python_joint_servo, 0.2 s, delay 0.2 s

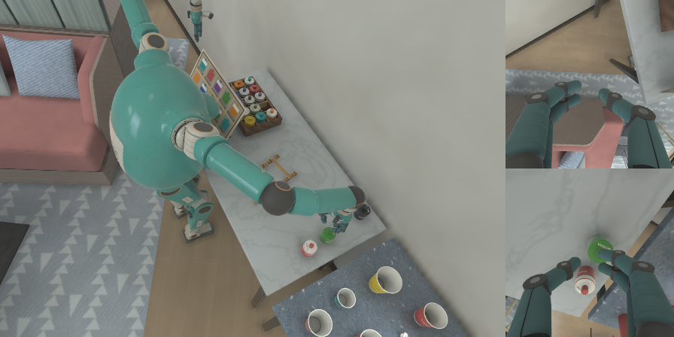R joints 83 97 -97 77 111 -67 54, 407 -601 894, -2 0 -100, 49 -87 -1, 25, tips 0 -22 145, 12 21 147, -12 20 146. L joints 88 116 -91 105 -75 75 -111, 330 544 971, -1 1 -100, -45 -89 0, 25, tips 0 22 146, 12 -20 147, -12 -20 147. Torso joints 471. Base. Camera -145 -795 1970, 31 43 -85, 88 -46 9
right.servo_j([1.447, 1.687, -1.697, 1.346, 1.935, -1.168, 0.934])
right.gripper.move(0.025)
right.move_thumb(0.000, -0.022, 0.145)
right.move_index(0.012, 0.021, 0.147)
right.move_middle(-0.012, 0.020, 0.146)
left.servo_j([1.542, 2.016, -1.586, 1.838, -1.305, 1.306, -1.932])
left.gripper.move(0.025)
left.move_thumb(0.000, 0.022, 0.146)
left.move_index(0.012, -0.020, 0.147)
left.move_middle(-0.012, -0.020, 0.147)
torso.move(0.471)
base.move(0.000, 0.000, 0.000)

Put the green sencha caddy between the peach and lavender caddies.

right.servo_j([1.413, 1.660, -1.687, 1.255, 1.959, -1.173, 0.877])
right.move_index(0.012, 0.021, 0.146)
left.servo_j([1.537, 2.008, -1.591, 1.833, -1.306, 1.303, -1.932])
left.move_thumb(0.000, 0.023, 0.146)
left.move_index(0.012, -0.021, 0.147)
torso.move(0.472)
